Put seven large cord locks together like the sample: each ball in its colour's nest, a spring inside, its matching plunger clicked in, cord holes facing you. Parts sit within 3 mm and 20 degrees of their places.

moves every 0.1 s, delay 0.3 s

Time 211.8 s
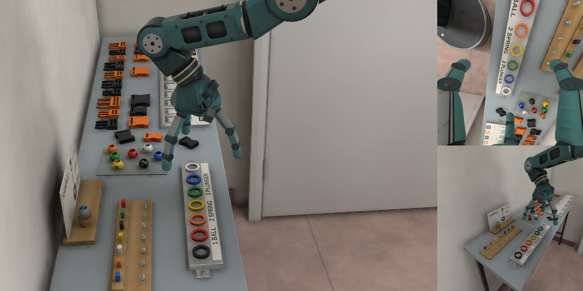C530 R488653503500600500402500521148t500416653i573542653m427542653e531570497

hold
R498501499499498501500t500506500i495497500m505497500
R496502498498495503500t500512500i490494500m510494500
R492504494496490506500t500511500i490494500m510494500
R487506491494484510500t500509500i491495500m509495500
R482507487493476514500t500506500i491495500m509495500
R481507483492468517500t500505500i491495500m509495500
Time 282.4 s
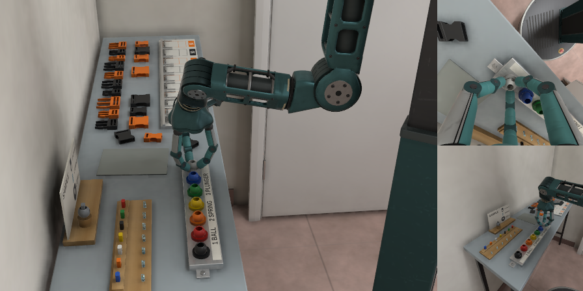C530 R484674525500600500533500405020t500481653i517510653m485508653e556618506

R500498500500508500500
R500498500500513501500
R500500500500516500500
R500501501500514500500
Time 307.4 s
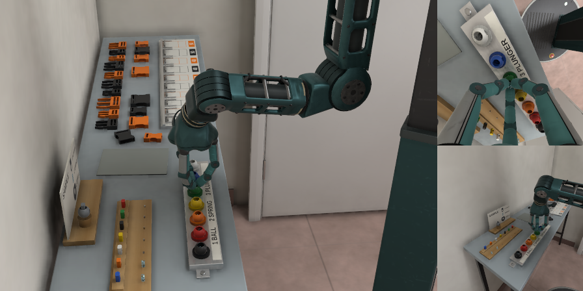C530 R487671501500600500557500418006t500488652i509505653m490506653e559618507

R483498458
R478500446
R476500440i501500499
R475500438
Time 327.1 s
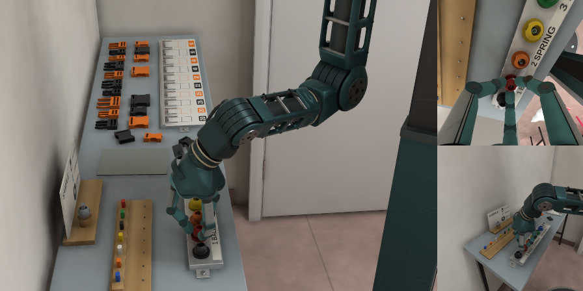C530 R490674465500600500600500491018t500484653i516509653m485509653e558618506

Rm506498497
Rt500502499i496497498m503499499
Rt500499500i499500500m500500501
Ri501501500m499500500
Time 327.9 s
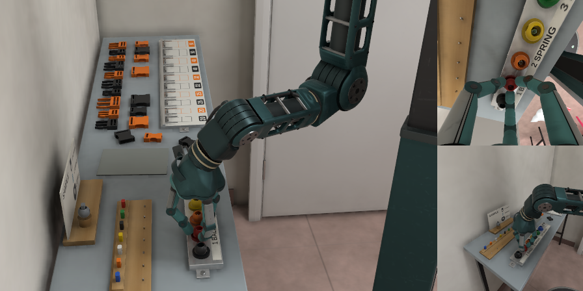C530 R490674465500600500600500491021t500482653i517510654m484509653e558618506

Ri503502499
hold
Ri500500499
R500497500
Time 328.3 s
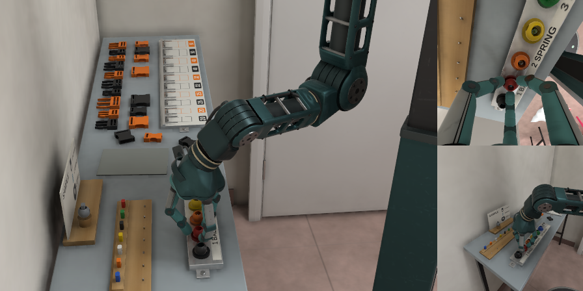C530 R490674465500600500600500491027t500479653i520511653m482511652e558618506

R500491500
R501484500
R501479500
R500482500
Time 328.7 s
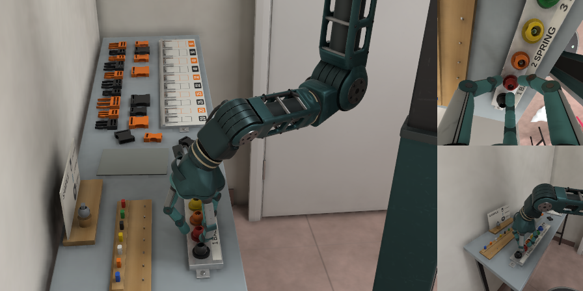C530 R490673465500600500600500491032t500476653i521512652m480512652e558618506

R500490500
hold
R500500500
hold
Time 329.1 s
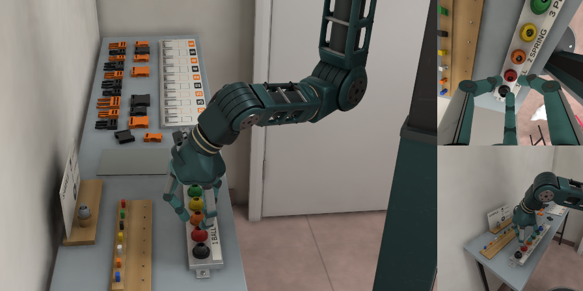C530 R490666465500600500600500491032t500475653i521512652m480512652e557618506

R496499500t500502500i499499500
R490497499500499500500t500505498i496498498m505497498
R478497499500497500500t500503500i499499500m502499500
R464498498500495500500t500501500i499499500m501499500
R453500497500494500500t500504499i496497499m504498499
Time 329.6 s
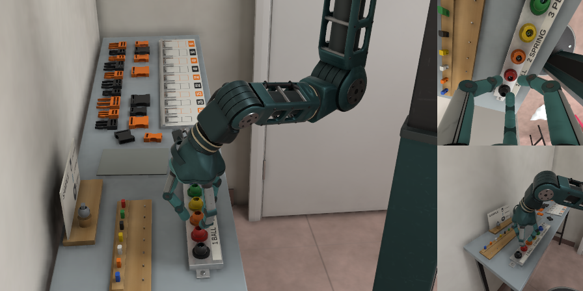C530 R489666465500600500600500491031t500476653i521512652m480512652e557618505

R446500497500493500500t500501500i501500500m499500500
R446502497500493500500t500503499i498499499m503498499
R451505497500493501500t500498501i501500501m499501501
R463509498500495501500
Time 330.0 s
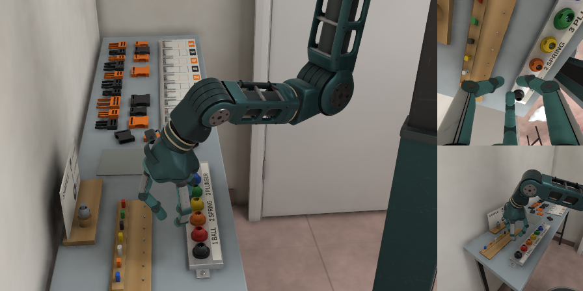C530 R475665464500600500600500498024t500480652i518510652m482510652e547617499

R479513499499497501500
R491512499499498501500
hold
hold
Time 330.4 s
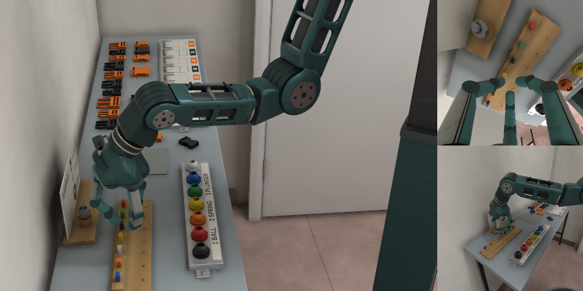C530 R455667463501600501600499507024t500480652i518510652m483510652e531613493

hold
R501508500t500505500i496498500m504498500
R501515500i491495500
R501513500t500505500i496498500m504498500
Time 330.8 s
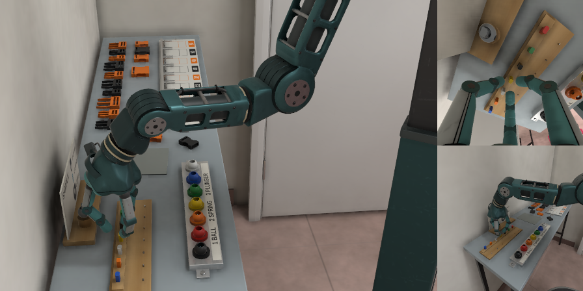C530 R452670463500600500600500509024t500479653i518510652m483510652e530612493

Rt500505500i496498500m504497500
R500501500t500505500i497498500m504498500
Rt500502499i497498499m503499499
Rt500505497i492496496m507496496
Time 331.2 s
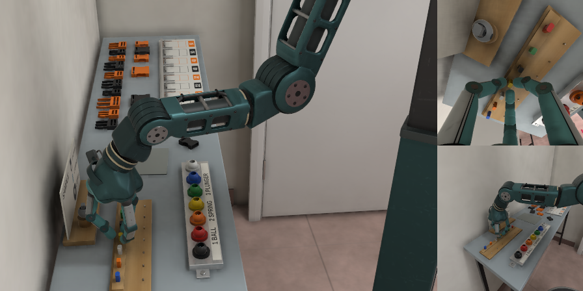C530 R453675463500600500600500509014t500484653i512507652m486508652e530612493

Ri494496497m506497497
hold
R500499500m504498498
R500493500
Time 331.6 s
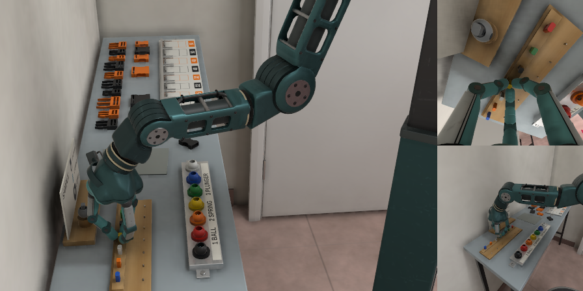C530 R453675463500600500600500509007t500488652i510506652m489506652e530612493

R501487501
R509480507m504497498
R519478514500501500500
R532484523i494496497m505497498
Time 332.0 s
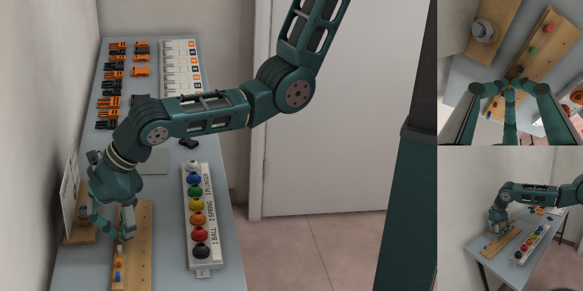C530 R453674463500600500600500509006t500489652i510506652m490506652e530612493

R541492531501502499500t500505498i493495496m505496497
R545497534t500506498i493495496m506496497
R545499534500502500500i493495496
R543501531i493495496
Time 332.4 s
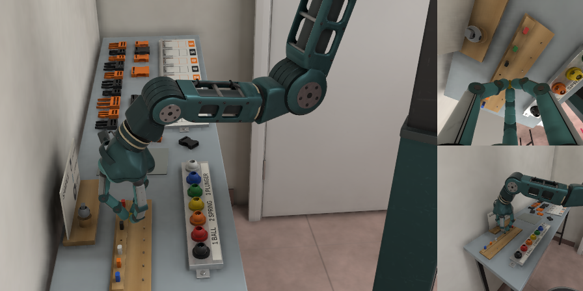C530 R460666468499600499600501508006t500488652i510506652m490506652e538615497

R538501528t500506497i493495496m505496497
R527502520501501499500
R516504512
R507503506
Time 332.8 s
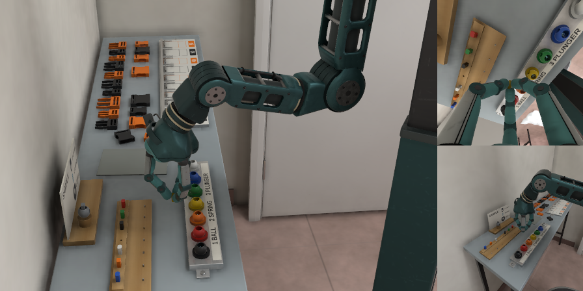C530 R479665483499600499600501505006t500489652i509505652m490506652e559618506

hold
Ri493495496m505496497
Ri493495496m505496497
R500501499i494495496m505495497
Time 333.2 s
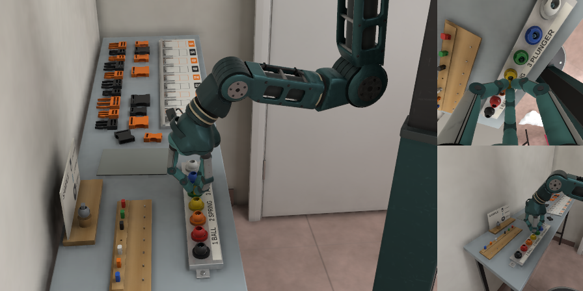C530 R488666489500600500600500504006t500489652i509505652m490506652e568617509

R500505500i494495496m505495497
R500509500i494494496m505495497
R500510500i494494496m505495497
R500509500i494494496m505495497
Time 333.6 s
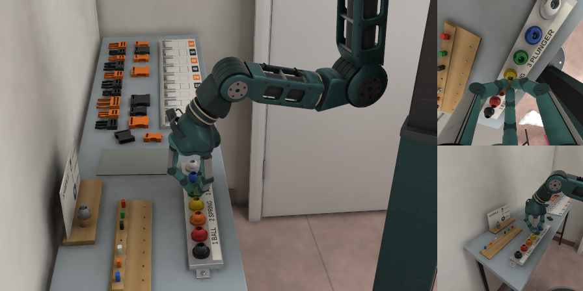C530 R488666489500600500600500505006t500489652i509505652m490506652e568617509

R500507500i494494496m505495497
R500504500i494494496m505495497
R500502500i494494496m505495497
R500501500i494494496m505495497
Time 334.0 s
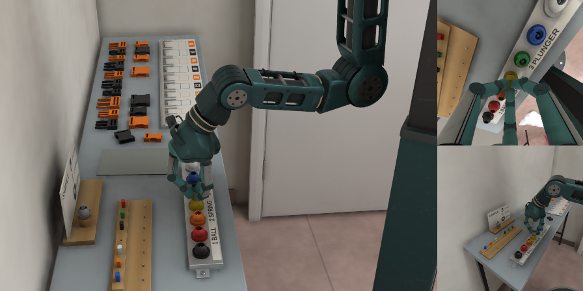C530 R488670489500600500600500504005t500489652i509505652m490506652e568617509

Ri494494496m505495497
Ri494494496m505495497
Rt500504498i496496497m503496498
R500500500500501500500t500502499i498498499m501499499
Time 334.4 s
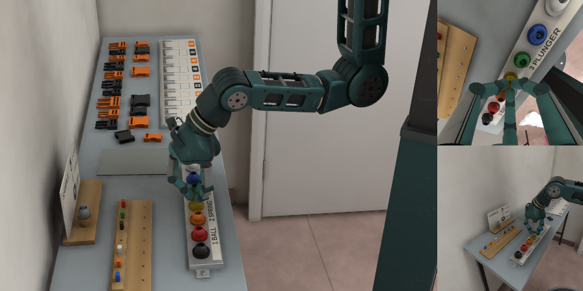C530 R488671489500600500600500505006t500489652i509505652m490506652e568617509

R500500500500502500500t500499500i501500500m499500500
Rt500499500m499501500
Rt500498500i502501500m498501500
Rt500498500i502501500m498501500
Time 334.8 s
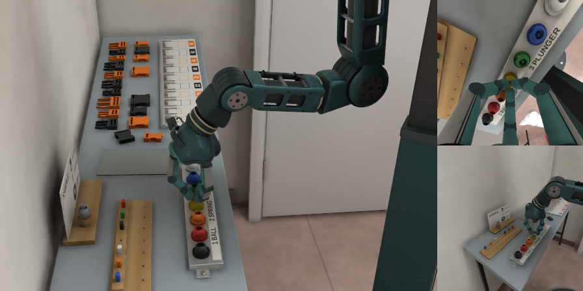C530 R488671489500600500600500504007t500488652i510506652m490506652e568617509

Rt500494500i505503500m495503500
Rt500494500i506503500m495503500
R500499500
R499494500t500498500
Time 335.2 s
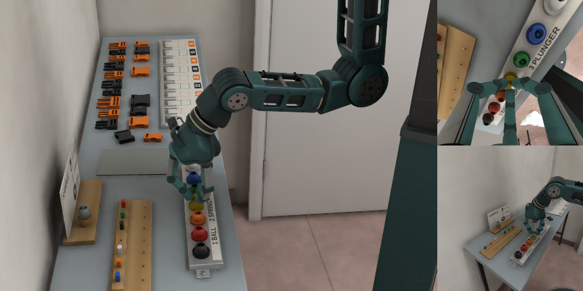C530 R488671489500600500600500503012t500486652i512507652m488507652e568617509

R498488497500501500500
R491488486500504500500m499501500
R483492473500507500500
R475496460500509500500
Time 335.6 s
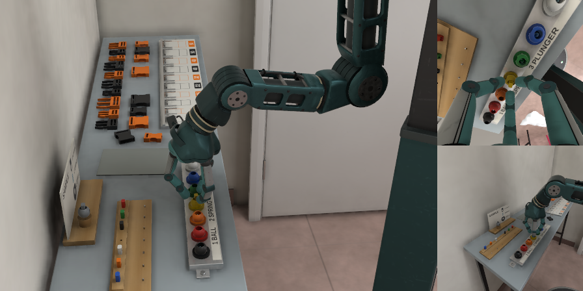C530 R488669489500600500600500503023t500480652i517510652m483510652e568617509

R470498451500511500500
R468499448500513500500
R468500448500513500500
R468500448499513500500
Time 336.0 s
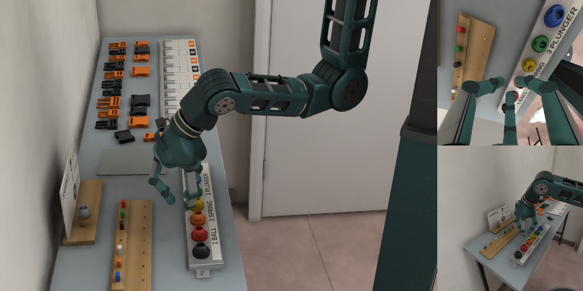C530 R479666476500600500600500492024t500480652i517510652m482510652e557618506

R468500448499513500500
R470501451500512500500
R473504456500511501500
R481509469499508501500
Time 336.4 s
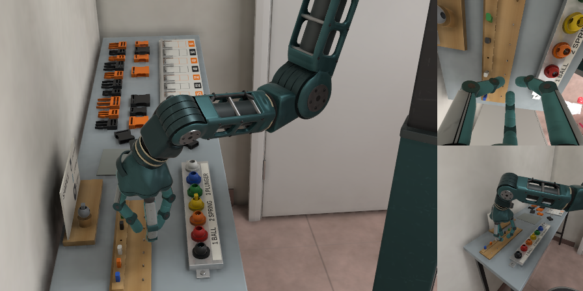C530 R466666453500600500596500472024t500480652i517510652m482510652e537614491

R490512483499505500500
R497508494
hold
hold
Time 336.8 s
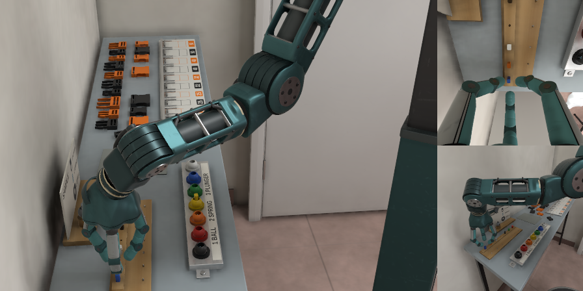C530 R455669437500600500591500459024t500480652i517510652m482510652e521603474

R500501501
hold
hold
R500508500t500502500i498499500m501499500
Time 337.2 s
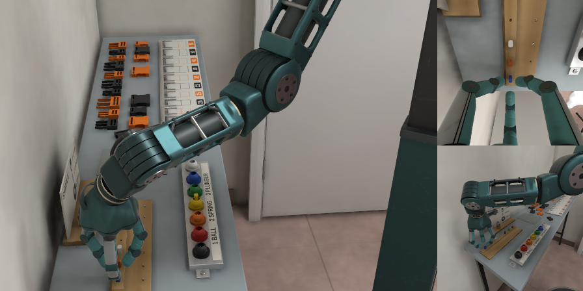C530 R455670436500600500591500458024t500480652i517510652m482510652e519601472

R501515500t500505500i496498500m506496500
R500512500m508495500
Rt500505500i496498500m504498500
R500501500t500505500i496498500m504498500
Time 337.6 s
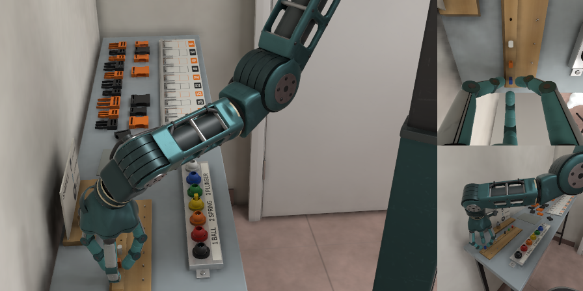C530 R455673436500600500591500458022t500481652i516509652m483510652e519601472

Ri496498500
Rt500502499i497498499m503498499
Rt500505497i493496496m507496496
Rt500506497i492496496m508495496
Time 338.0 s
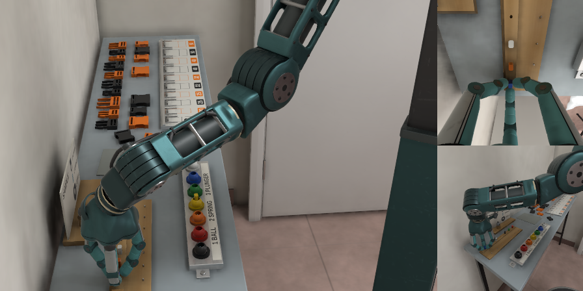C530 R455675436500600500591500458009t500488652i512507652m489506652e519600471

R500498500i493496496
R500491501t500503499i495497498m504498499
R501484504m503498498
R506479518500501500500
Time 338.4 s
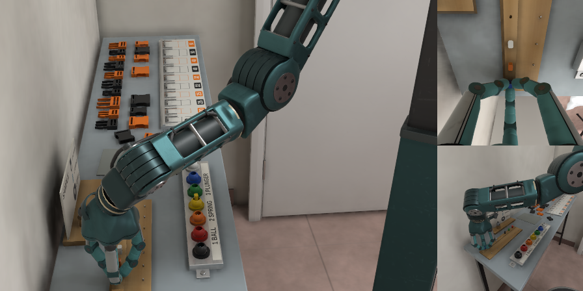C530 R455675436500600500591500458005t500489652i511506652m492505651e519600471

R514478534t500504498
R520485548
R523494558500501500500i494496496m505497497
R525500562t500505498i493495496m506496497
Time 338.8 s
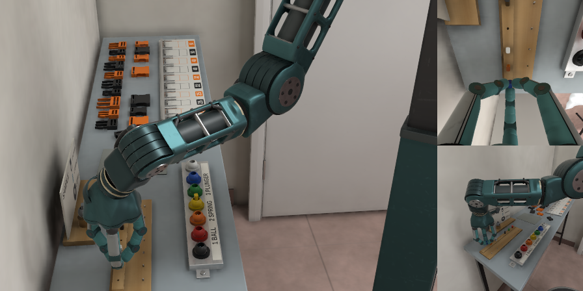C530 R457668441500600500590500457006t500488652i511506652m491505652e522603475

R524500561501501499500i493495496
R524500560501501499500t500506497i493495496
R524501560501501500500i493495496
R524501561i493495496
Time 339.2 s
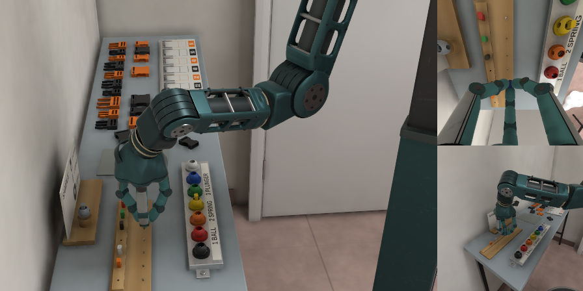C530 R467665465500600499590500456005t500489652i510506652m491505651e536614491

R524500560500501500500t500504498i495496497m504497498
R523500558500502500500t500503498i496496497m503498498
R521501553t500504498i495496497m504497498
R515502539t500505498i494495496m505496497
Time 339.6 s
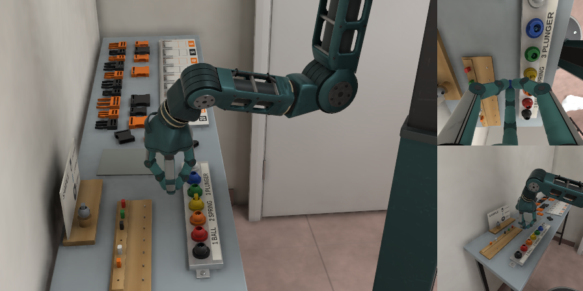C530 R477665491500600499589500455005t500489652i510506652m491505652e552618504

R510503524i493495496m506496497
R504503511t500504498i495495497m504497497
Rt500503498i496496497m503498498
Ri496496497m503498498
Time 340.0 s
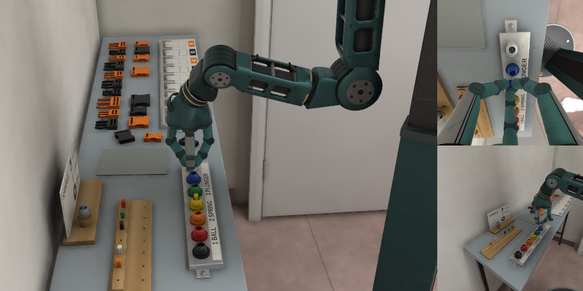C530 R485665511500600499589500454005t500489652i510506652m491505652e565618507

R500500500501500500500i496496498
Ri496496498
Ri496496498
Ri496495498
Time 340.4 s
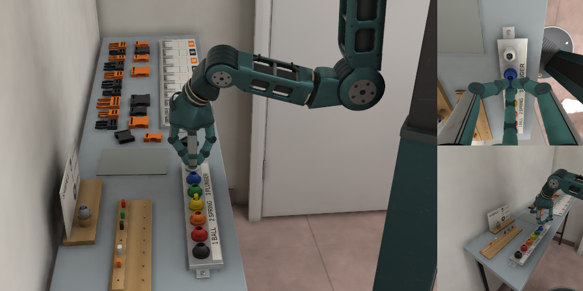C530 R485666513500600500589500454006t500489652i511506652m491505652e567617506

R499504499i496495498
R499508499i496495497
R499510499i496495497m503497499
R500509500i496495497m503497499
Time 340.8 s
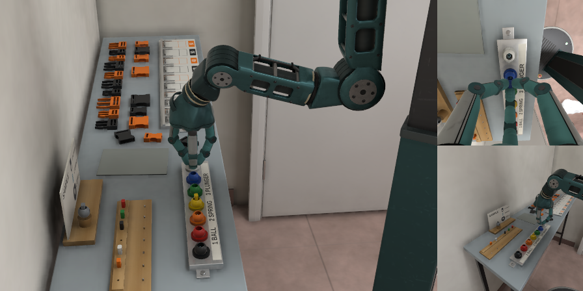C530 R486666513500600500589500454006t500489652i511506652m491505652e567617506

R500506500i496495497m503497498
R501505500i496495497m503497498
Ri496495497m503497498
Ri496495497m503497498
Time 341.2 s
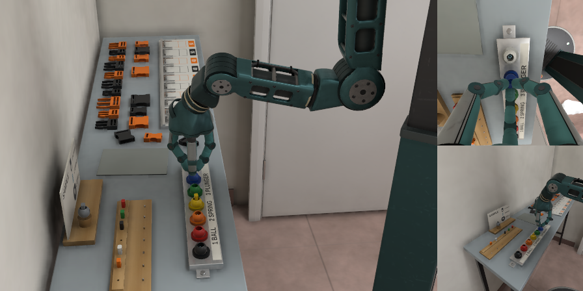C530 R485670512500600500589500454006t500489651i511506652m491505652e567617506

Ri496495497m502497498
Rt500504499i496495498m502497499
Rt500503499i497496498m502498499
R500500500500502500500t500501500i499499500m501499500
Rt500499500i501500500m500500499
R499500500500501500500t500498500m499501500
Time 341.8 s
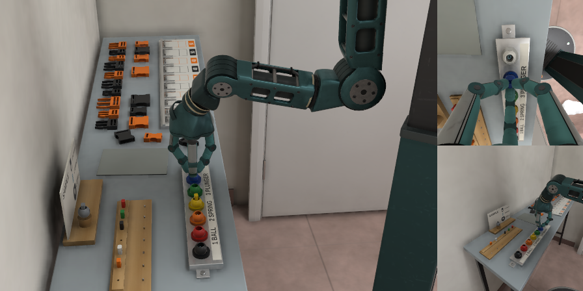C530 R485671512500600500589500454006t500488652i510506652m491505652e567617506

Rt500498500i501501500m498501500
Rt500497499i502501499m497501500
Rt500494500i505503500m493504500
R500500500
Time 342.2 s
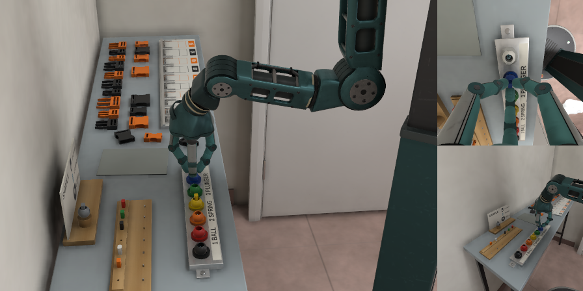C530 R485671512500600500588500452008t500487652i512507652m491505652e567617506

R500499500i504502501
R500494500
R499488497t500499500
R493488485m499501500
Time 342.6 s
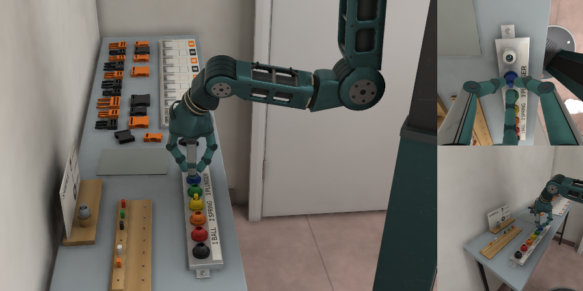C530 R485671512500600500588500452019t500482652i515509652m485509652e567618506

R487492472
R481496459
R476499450
R474500445
